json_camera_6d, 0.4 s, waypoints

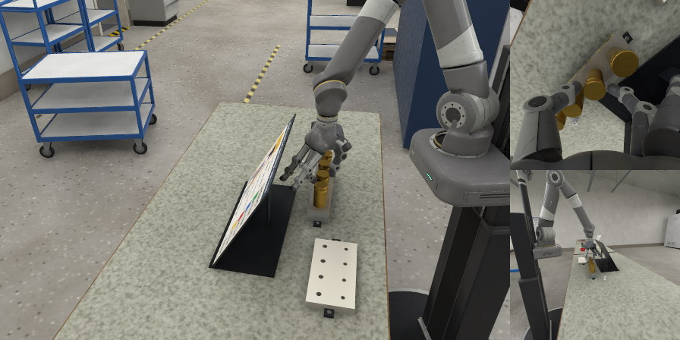R 208 12 1356, 2 84 54, -88 27 -40, 46, tips 0 -36 176, 30 125 157, 0 33 178, -30 122 159. Base. Camera 854, -2 -84 -54
{"arm": {"position": [0.208, 0.012, 1.356], "rotation": [0.482, 0.464, -0.743, -0.876, 0.270, -0.400], "gripper": 0.046, "thumb": [0.000, -0.036, 0.176], "index": [0.030, 0.125, 0.157], "middle": [0.000, 0.033, 0.178], "ring": [-0.030, 0.122, 0.159]}, "base": [0.000, 0.000, 0.000]}

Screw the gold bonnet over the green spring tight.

{"arm": {"position": [0.208, 0.012, 1.356], "rotation": [0.479, 0.465, -0.745, -0.878, 0.269, -0.397], "gripper": 0.022, "thumb": [0.000, -0.025, 0.174], "index": [0.030, 0.122, 0.159], "middle": [0.000, 0.020, 0.176], "ring": [-0.030, 0.123, 0.159]}, "base": [0.000, 0.000, 0.000]}
